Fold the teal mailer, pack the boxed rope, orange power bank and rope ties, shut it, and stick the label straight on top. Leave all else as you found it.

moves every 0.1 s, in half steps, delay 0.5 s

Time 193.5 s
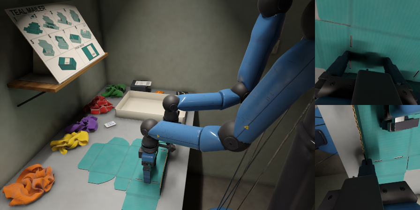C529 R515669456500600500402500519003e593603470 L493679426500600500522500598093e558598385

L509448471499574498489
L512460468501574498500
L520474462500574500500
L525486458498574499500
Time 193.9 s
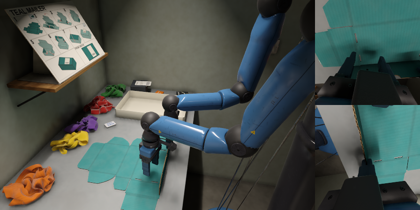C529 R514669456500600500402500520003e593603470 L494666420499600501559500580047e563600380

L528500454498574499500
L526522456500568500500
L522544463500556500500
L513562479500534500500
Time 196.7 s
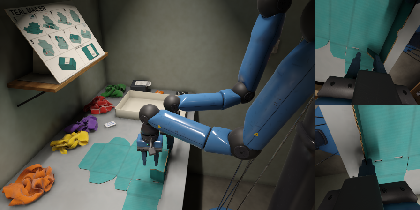C529 R517669456500600500402500520003e595604471 L492658416503600506600497505038e563601378

R501488504491500502500 L443532495513426479500
R499492502494502500500 L441534495513426479500
L443536495512430481500
L458546502508448486500
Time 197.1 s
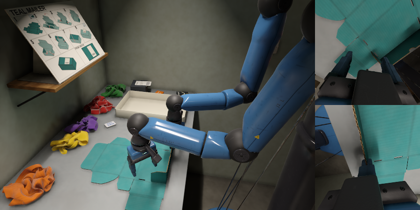C529 R518668456500600498402500520003e597604471 L485660410507598519580483558080e557599376

L476554510505468491500
L492536520503484497500
L503506530
L508482523
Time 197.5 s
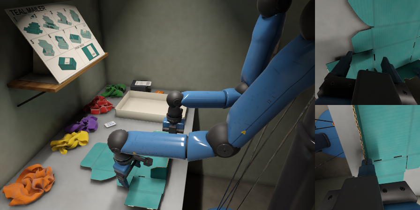C529 R518666456499600493402500520003e598604472 L472668409508594533533466588080e543593375

L505468512
R501502498502500501500 L505464512
R499506496504498499500 L504466520
R499510496505498497500 L508478536
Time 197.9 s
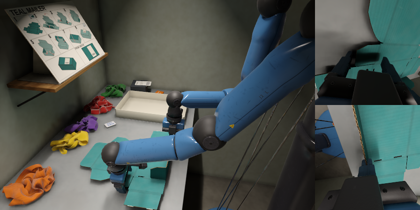C529 R518666456499600493402500520003e598604472 L469675413507593537517462591080e537589377

R499510498505500497500 L510492549
R501508498504500499500 L512502558
R501508498502498499500 L510508557
R501506498501498498500 L511516553
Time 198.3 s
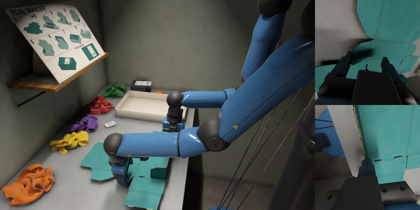C529 R518667456499600495402500520003e598604472 L470667416507593537517463591080e541592377

R501502498 L510524549
L507530538
L505530526
L503518511
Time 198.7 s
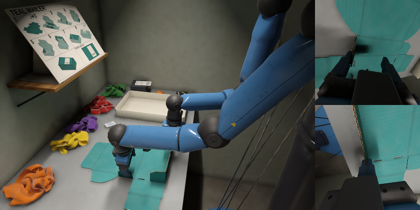C529 R518669456500600500402500521003e596604471 L472667428507593536518463591080e541591382

L501506502
hold
hold
L501460496
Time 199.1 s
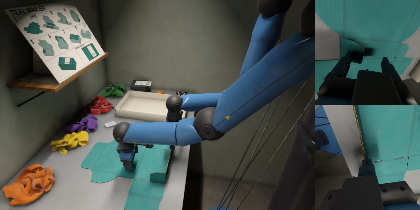C529 R518669456500600500402500521003e596604471 L474673437507593536517463591080e538588387

L504418487
L508412467
L512428447
L515460423
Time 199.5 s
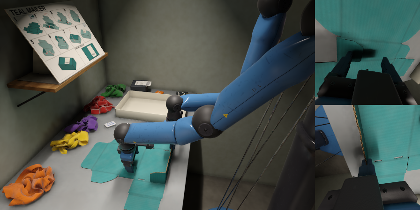C529 R518669456500600500402500521003e596604471 L474674437507593536517463591080e537587387

L519494403
R500496500496500501500 L521512396
R501490502491500502500 L521514396
R501486504491500502500 L521516396
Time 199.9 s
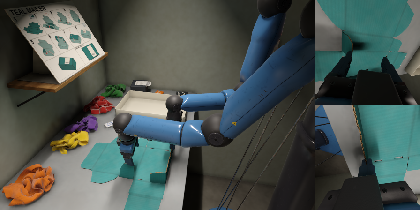C529 R518669455500600500402500520003e596604471 L475657430506593537518463591080e546594381

R501486504491500502500 L522518398
R501492502494500500500 L524532405498502499500
L525548416498504499500
R500500500 L517560451
